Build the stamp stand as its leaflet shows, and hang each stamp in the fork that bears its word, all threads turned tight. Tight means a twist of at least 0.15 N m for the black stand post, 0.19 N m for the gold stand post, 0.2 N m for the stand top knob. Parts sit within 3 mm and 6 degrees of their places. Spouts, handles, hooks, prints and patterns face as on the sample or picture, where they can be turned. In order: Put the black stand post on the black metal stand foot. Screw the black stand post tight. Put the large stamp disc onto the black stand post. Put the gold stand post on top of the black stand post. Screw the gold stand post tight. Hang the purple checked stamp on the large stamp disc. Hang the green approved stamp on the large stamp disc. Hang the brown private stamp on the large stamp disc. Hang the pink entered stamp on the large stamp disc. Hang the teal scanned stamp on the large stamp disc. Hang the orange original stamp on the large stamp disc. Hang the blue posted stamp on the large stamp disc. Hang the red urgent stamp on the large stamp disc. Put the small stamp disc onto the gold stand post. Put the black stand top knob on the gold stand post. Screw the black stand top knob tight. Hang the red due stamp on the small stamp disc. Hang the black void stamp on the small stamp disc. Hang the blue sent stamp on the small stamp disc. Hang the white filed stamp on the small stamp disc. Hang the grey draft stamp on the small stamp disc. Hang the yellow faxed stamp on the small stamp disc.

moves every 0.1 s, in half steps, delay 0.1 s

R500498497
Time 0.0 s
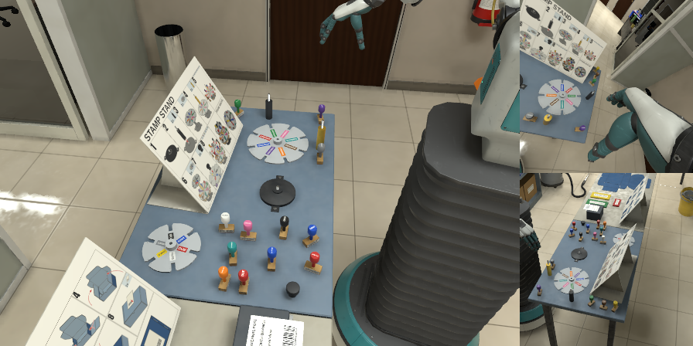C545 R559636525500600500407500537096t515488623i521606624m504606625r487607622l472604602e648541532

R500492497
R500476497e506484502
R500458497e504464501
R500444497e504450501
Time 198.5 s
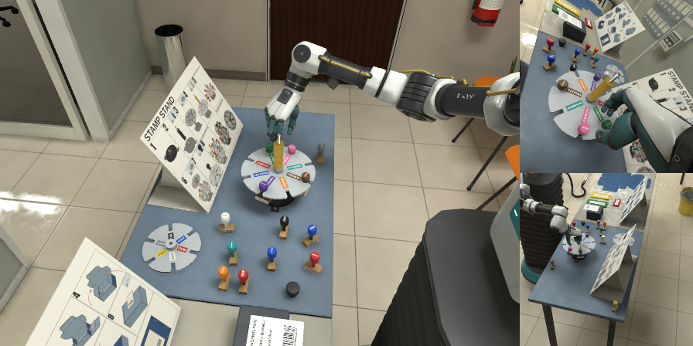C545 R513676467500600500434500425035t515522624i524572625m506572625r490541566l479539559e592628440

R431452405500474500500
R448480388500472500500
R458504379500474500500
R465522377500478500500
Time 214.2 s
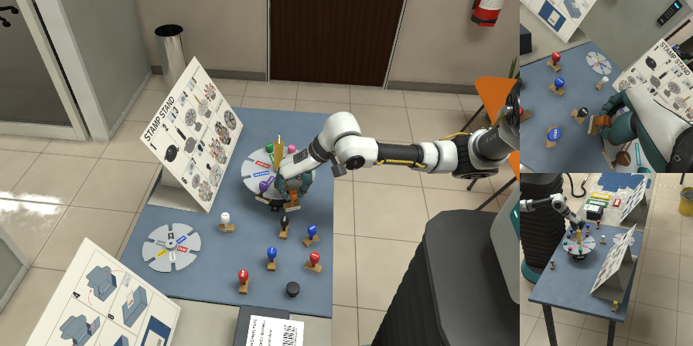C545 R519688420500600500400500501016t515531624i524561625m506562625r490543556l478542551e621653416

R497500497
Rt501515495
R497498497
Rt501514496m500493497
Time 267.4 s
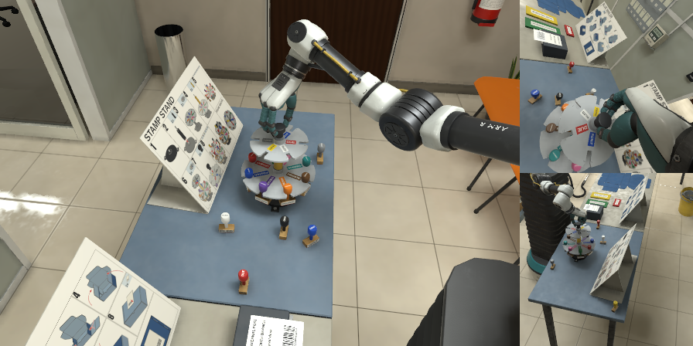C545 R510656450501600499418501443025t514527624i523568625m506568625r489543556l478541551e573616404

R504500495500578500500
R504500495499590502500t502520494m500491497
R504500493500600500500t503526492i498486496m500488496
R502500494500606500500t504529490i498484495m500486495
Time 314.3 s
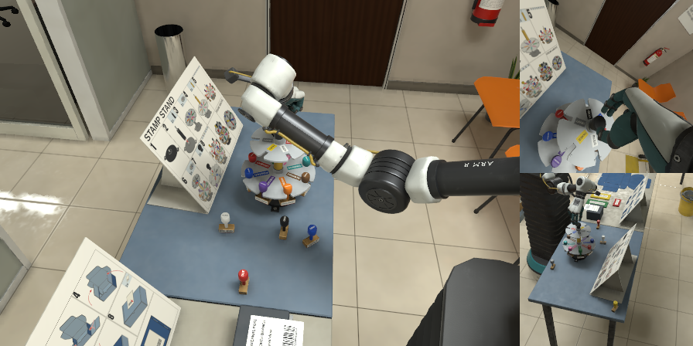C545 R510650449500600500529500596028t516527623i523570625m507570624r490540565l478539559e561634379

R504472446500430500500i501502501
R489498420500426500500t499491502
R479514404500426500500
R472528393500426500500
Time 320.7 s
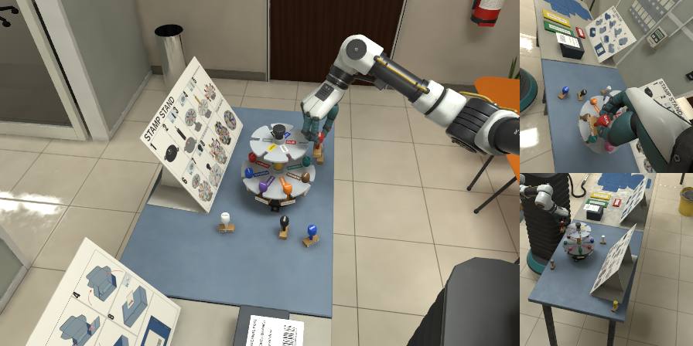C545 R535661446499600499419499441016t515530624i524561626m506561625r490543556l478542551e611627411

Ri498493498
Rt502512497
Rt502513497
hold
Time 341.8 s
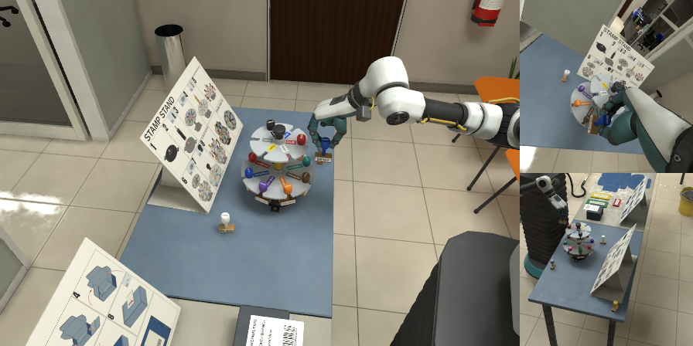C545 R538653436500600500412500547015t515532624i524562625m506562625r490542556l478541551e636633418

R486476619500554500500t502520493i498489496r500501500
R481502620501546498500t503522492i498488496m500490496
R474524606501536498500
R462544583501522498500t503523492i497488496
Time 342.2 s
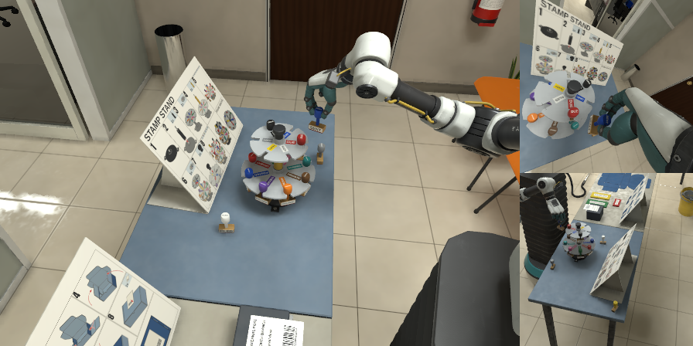C545 R535650459500600500433500575015t515532624i525561625m506562625r490543556l478542551e623636418

R456550549501510498500
R456548518
R466534497t502522492
R476520488
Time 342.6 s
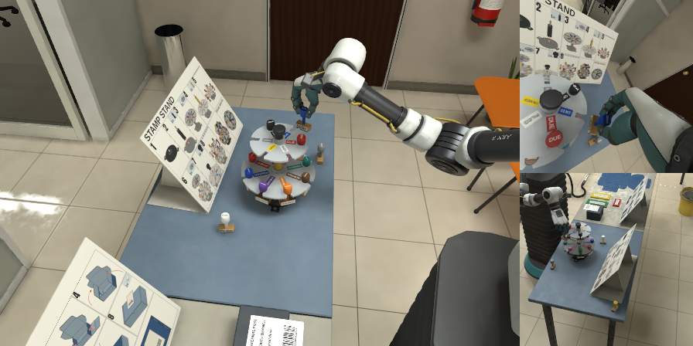C545 R527659469500600499439501579015t515532624i524562625m506562625r490543556l478542551e605643412

R489508488502498501500t502521493
R496502492
hold
hold
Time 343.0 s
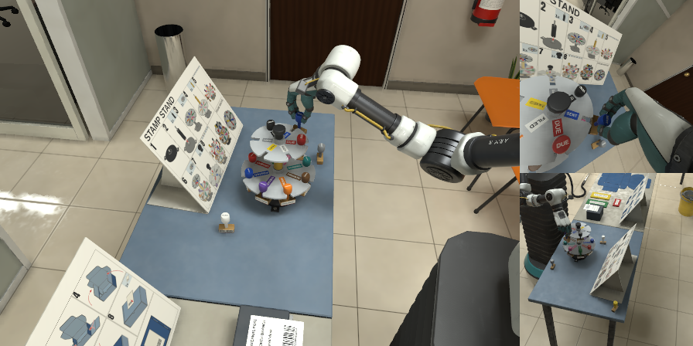C545 R525661467500600500439500579015t515532624i524562625m506562625r490543556l478542551e602645409

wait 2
Rt502520493i498489496m500491496
R503496497
hold
R503496497
R501496496
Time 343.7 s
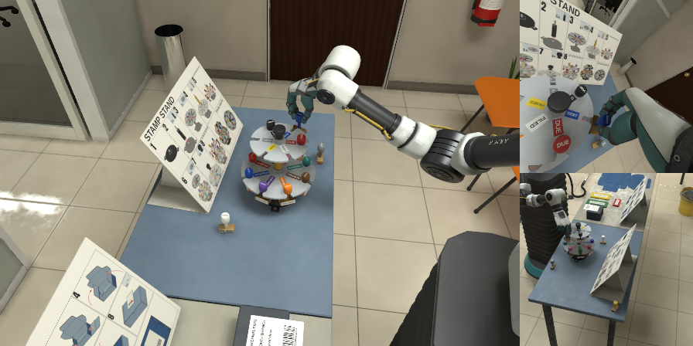C545 R525661467500600500439500579015t515532624i524562625m506562625r490543556l478542551e602645409

hold
hold
R495496491500502500500
R489496485503506500500
R484496479
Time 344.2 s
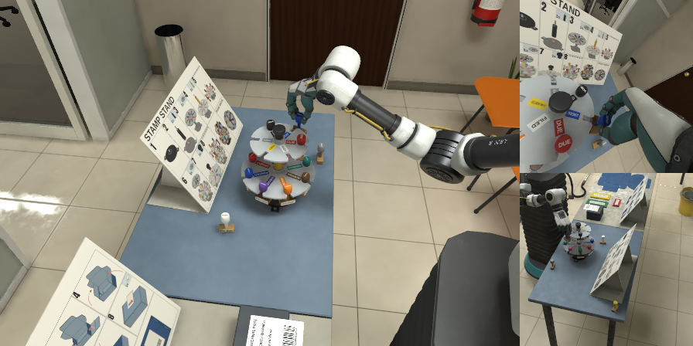C545 R525661467500600500439500579015t515532624i524562625m506562625r490543556l478542551e602646408

R481496476
R482496477
R484500479
R490502481
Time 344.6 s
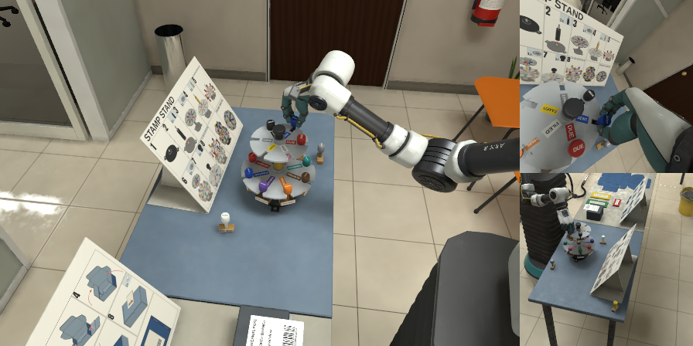C545 R521661463500600501441499580015t515532624i524562625m506562625r490543556l478542551e597648404

R490504484
R495506491
R498508493
R501506496
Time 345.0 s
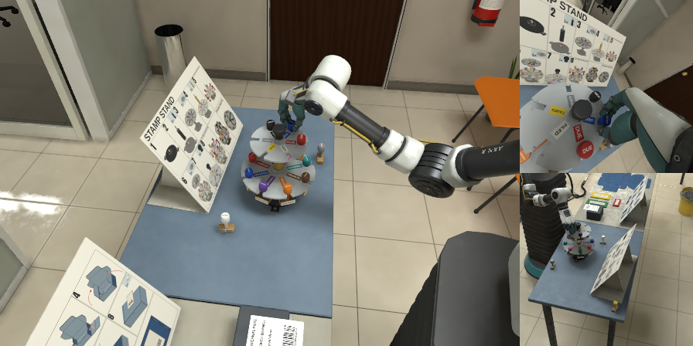C545 R519663461500600501441499580015t515532624i524562625m506562625r490543556l478542551e594649401

R501504496t502516495i499491497m499493497
Rt501505499i500497499m500498499
Rt500499500i500501500m500501500
R501500498t500497500i499503500m501503500
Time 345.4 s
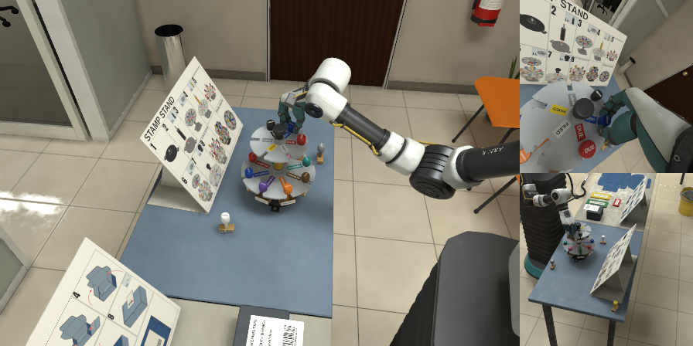C545 R519664460500600501441499580016t515531624i524562625m506563625r490543556l478542551e595650401

Rt500495500i499505500m500505500
Rt500494500i500506500m500506500r500499502l500499501
Rt500494500i500504500m500503500r500498506l501498505
Rt500494500i500501500r500499504l500499504
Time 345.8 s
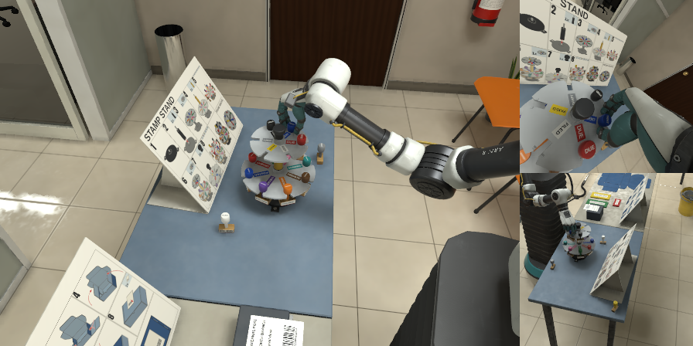C545 R519664460500600501441499580027t515527624i524568625m506569625r490542557l478541552e595650401

hold
Rr500500502l500500502
hold
Rt500503500i500498500m500499500r500499504l501499503
Rt501511498i500495499m500495499r500499501l501500501
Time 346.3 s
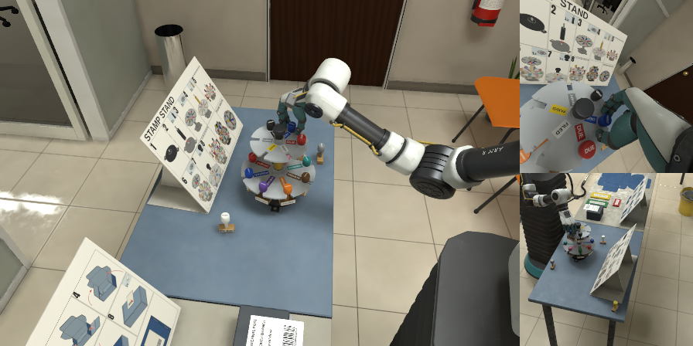C545 R519664460500600501441499580031t515523624i524569625m507569625r490541562l478540557e595650401

Rt501517496i499492498m499493498r500500498l501501498
R500486497t500495501i500505501m500505501r500500502l500500502
R498466496497500500500t499489502i500508501r500500502l500500502
R490444487497494500500t499488502i500507501m500507501l500499502
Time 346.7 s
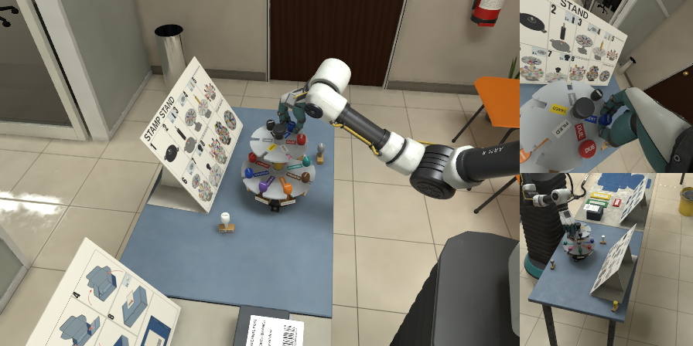C545 R519664460500600501441500580020t515531623i523566625m506566624r490541563l479540557e595650401

R475428471500482500500t500496500i500502500m500502500r500500501
R453434447500468500500
R433454428500458500500t500501500
R421486413500450500500t500501500
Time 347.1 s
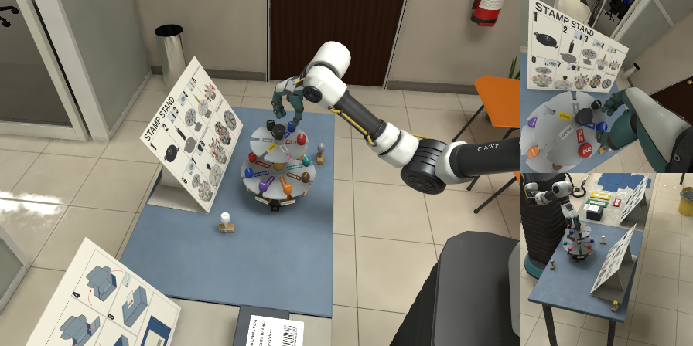C545 R514652456500600500432500574036t515521624i523572626m506572625r490540566l479539559e588647401

R418514411500448500500
R424540413500448500500
R429560420500446500500
R435578428500446500500
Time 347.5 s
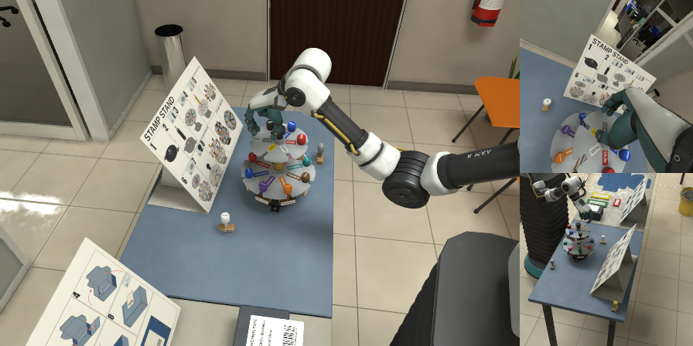C545 R498654439501600500411501546035t515522624i523572626m506572625r490540566l479539559e576647391

R439588436500446503500
R442592441500450503500
R444598443500452500500
R447594448500456500500
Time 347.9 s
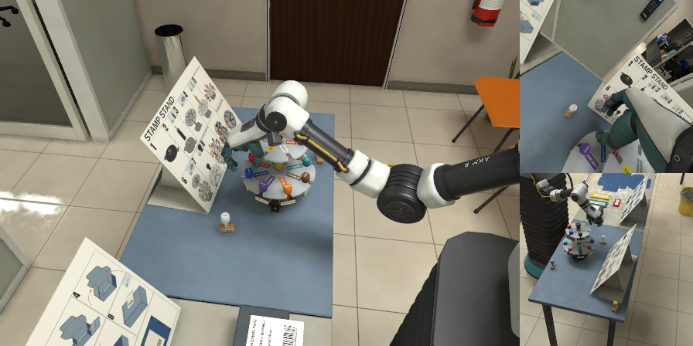C545 R486671426500600500401500511035t515522624i523572626m506572625r490540566l479539559e572649383

R453588456502462501500
R464576465500470503500
R475562474500478503500
R486542483502486501500
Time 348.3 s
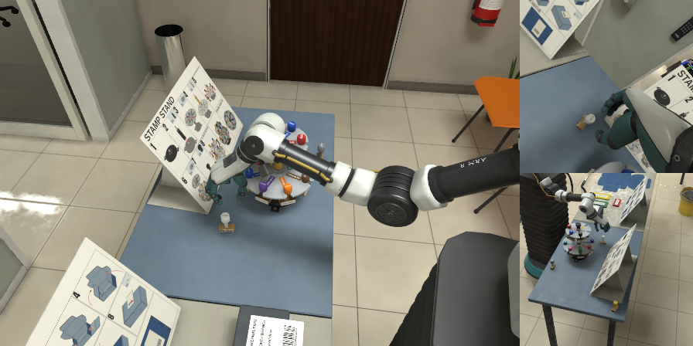C545 R476690417501600500401501484035t515522624i523572626m506572625r490540566l479539559e565645380

R492526491
R498514493500498500500
hold
hold
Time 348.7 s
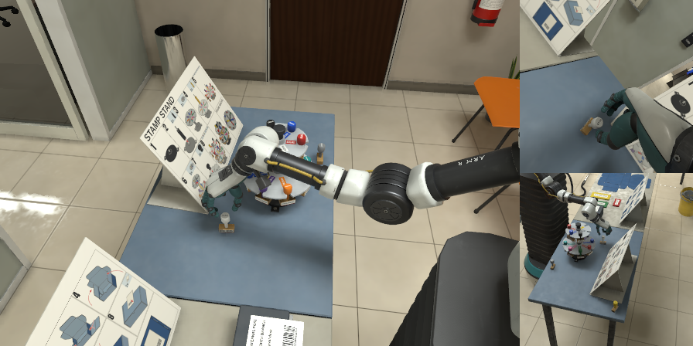C545 R474697415500600500403500477035t515522624i523572626m506572625r490540566l479539559e563643380

hold
hold
R501496498
R503496500
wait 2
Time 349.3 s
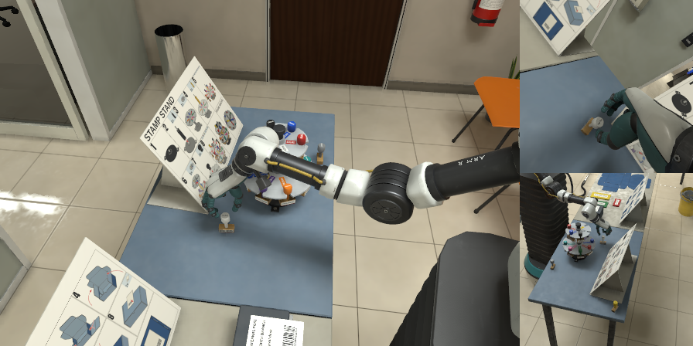C545 R474697415500600500403500477035t515522624i523572626m506572625r490540566l479539559e563643380

hold
R500506497
R500516497
R500524497
R503524497t500506500i500493500m500494500
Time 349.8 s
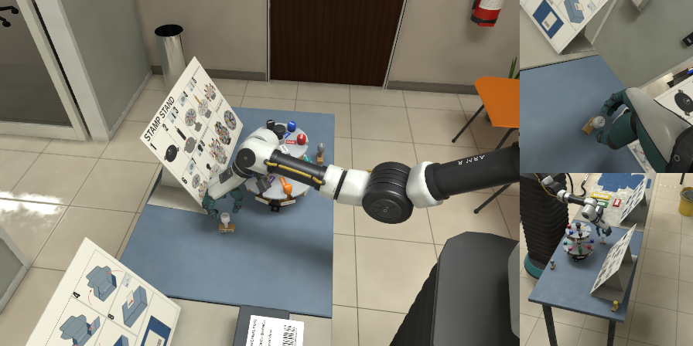C545 R474700415500600500403500477035t515522624i523572626m506572625r490540566l479539559e563643380

R503520497t500503500i500497500m500498500
R503514497t501514497i499492498m500493498r500500498l500500499
R501508498t500504500i500494500m500495500r500500501l500500501
R500502497i501496500r500500501l500500501
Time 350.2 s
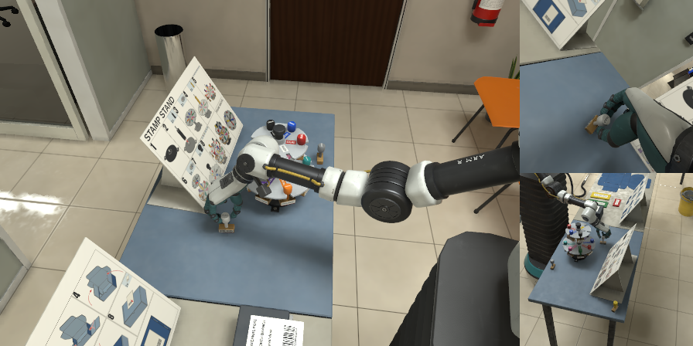C545 R474704415500600500403500477020t515531623i523565625m506566624r490540565l478539559e562642380

Rt500501500i501500500m500499500r500500501
Rt502516495i499495498m500495497r500500498l501501498
Rt503528488i498489495m499489494r500500497
Rt503529487i498486495m499487494r500500497l501500497
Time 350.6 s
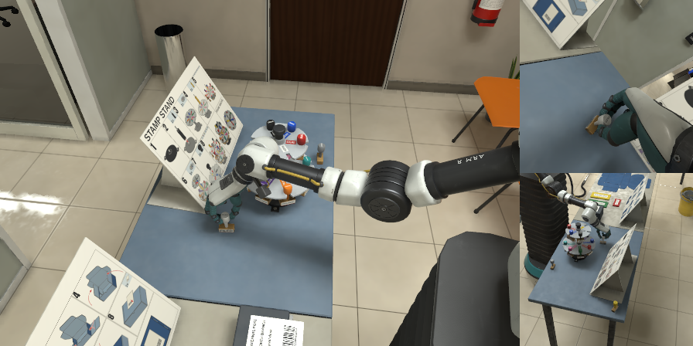C545 R474705415500600500403500477016t516533623i524563625m506564624r490540565l479539559e562642380

R501496498t503529487i497483494m499485494r500500497l501500497
Rt503527488r500500497
Rr500500497l500500498
R504486498t503528488r500500497l500500498
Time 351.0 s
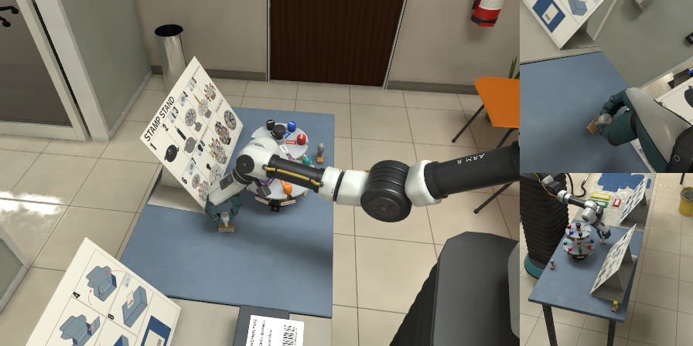C545 R474705415500600500403500477014t516534623i523563625m505563624r490540561l479540555e562642380

R508466496500498500500
R519442495500496500500t503528487r500501497l500501498
R538420495500492500500
R560408493500488500500
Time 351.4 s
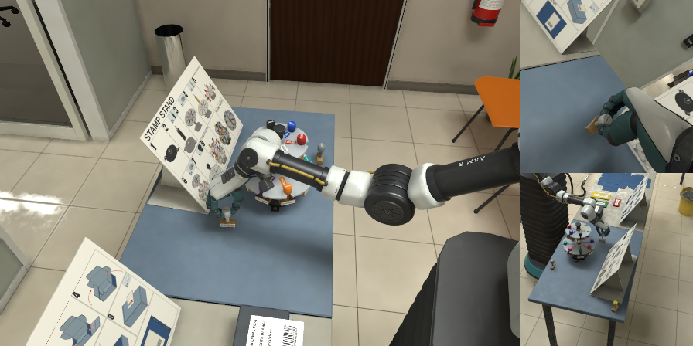C545 R476697415500600500403500476014t516534623i523563625m505563624r491541558l479540553e564644380

R579402493500484500500r499501499l500501499
R592404493500482500500
R599408497498478499500
R602414502498474499500r500501499l500501499
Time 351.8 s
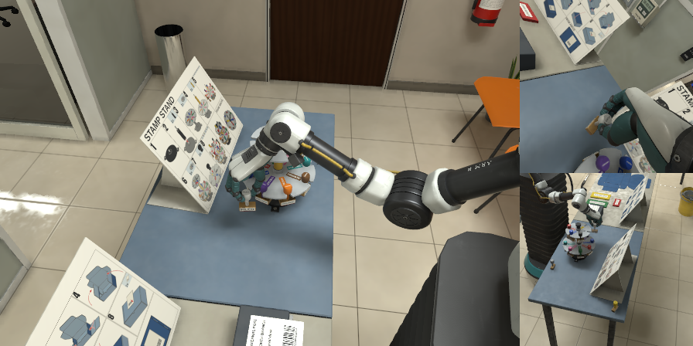C545 R492679414499600501406500466014t516534623i523563625m505563624r490542557l478541552e576652383

R603420511498470499500
R600428521498468499500
R588440535498472499500
R569454545498478499500
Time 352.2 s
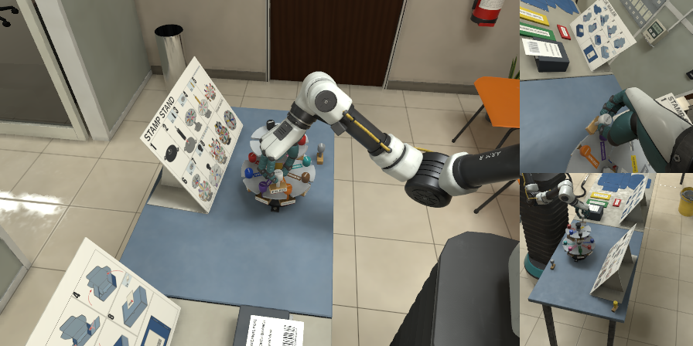C545 R511664417499600501415500448014t516534623i523563625m505563624r490542556l478542551e591652397

R543474549498484499500
R521490544498490499500
R504500529t502528488r500501500
R498500514
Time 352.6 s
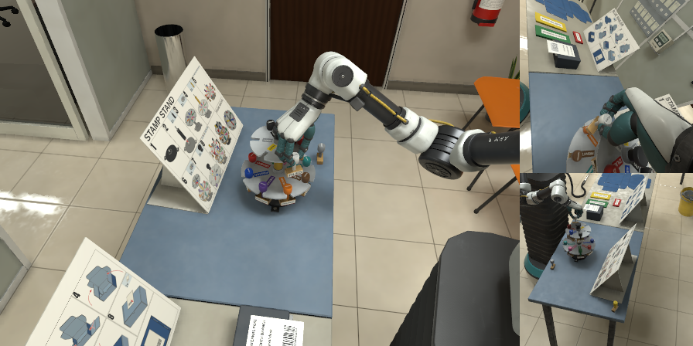C545 R519660427500600500420500439014t516534623i523563625m505563624r490542556l478542551e601644410

hold
hold
hold
R499498507499498502500
R498498514496494505500
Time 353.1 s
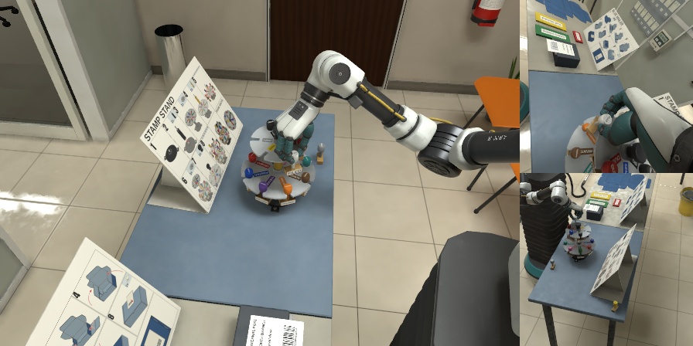C545 R519661428500600500420500439014t515534623i523563625m505563624r490543556l478542551e601643411

R493498520
R492498522497496503500
R490498521
R492500519
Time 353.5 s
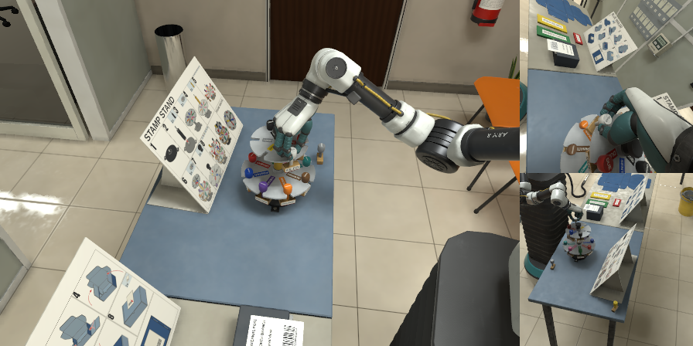C545 R518661432498600498422497437014t515534623i523563625m505563624r490543556l478542551e599641412

R493500515
R495504512
R498506506
R500508503
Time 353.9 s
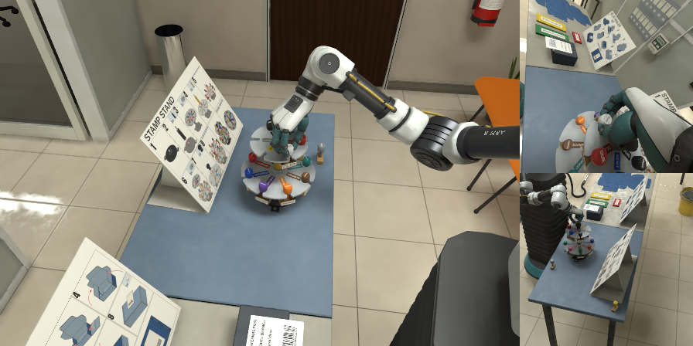C545 R516662436498600497423496437014t515534623i523563625m505563624r490543556l478542551e596640413

R501506498t501528488
R501504498t501521491i499487495m500489495
R501502498t500507498i500495499m500496499
Rt500499500i500501500m500501500
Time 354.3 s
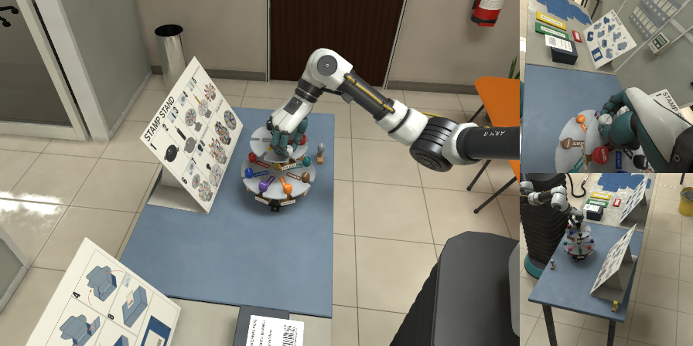C545 R516664436497600497423496437014t515534623i523563625m505564624r490543556l478542551e596640412

Rt500497500i499503500m500503500
Rt500496500i499504500m500504500
hold
Ri500502500m500501500
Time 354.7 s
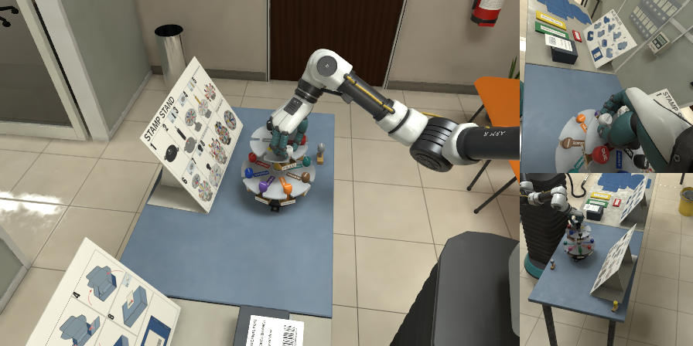C545 R516664436497600497423496437021t515531623i523567625m505567625r490543556l478542551e596640412

Rt500498500i500499500m500499500
Rt500498500i500499500
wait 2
R500478497503502497500t500494501i500503500m501504500r500498503l501498503
R503456500505504494500t500492501i501504500r500497504l501497504
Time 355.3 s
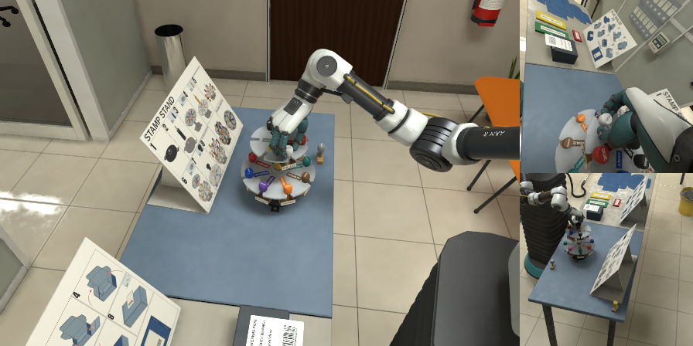C545 R516664436498600498423497437024t515528623i523567625m505567625r490543556l478542551e596640412

R515438513505518497500t500495501r500500505l500499503
R534434531504534498500r500499503l500499502
R552452556500548500500r500500502l500500502
R559478576499556502500m501501500r500500502
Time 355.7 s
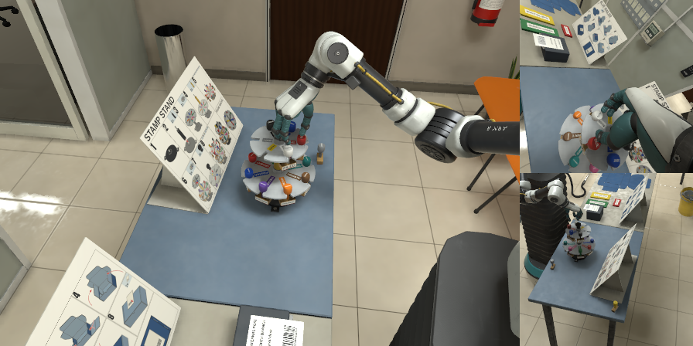C545 R520653441500600501413501450034t515522624i524571625m506571625r490541561l478540555e600637416

R559508591500562500500r500500502l500500502
R554528595500564500500r500500502
R546548588500568500500r500500502l500500502
R541560579500570500500r500500502
